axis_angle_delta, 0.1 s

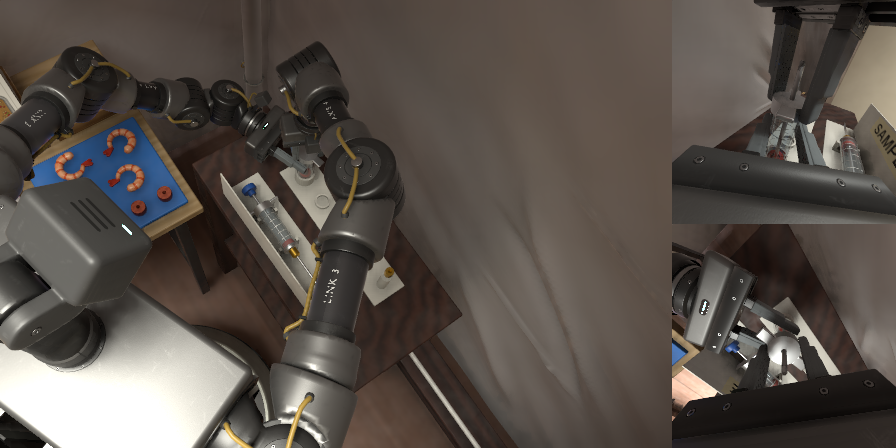R 581 31 130, 0 0 -100, 71 -71 0, 41. L 581 31 91, 1 -99 -10, -100 -1 0, 32. Base. Camera 70 -240 1248, 35 12 -93, 55 -83 10

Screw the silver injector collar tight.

right position: 0.0 0.0 -0.2; rotation: 0.00 0.00 -1.00 28.5; gripper: 3.1
left position: 0.0 0.0 0.0; gripper: 0.1
base: 0.0 0.0 0.0
